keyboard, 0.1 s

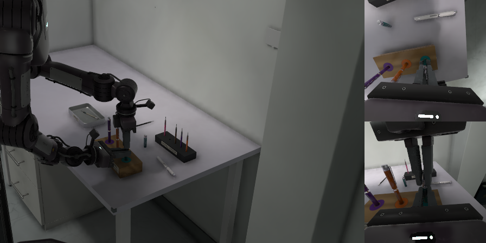R -146 923 1419, 82 21 53, 54 0 -84, 9. L -146 886 1419, 0 100 0, 30 0 -96, 9. Base. Camera 998, 3 48 87, 100 -6 0

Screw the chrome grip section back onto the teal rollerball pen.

R> x9 L> e13 x9
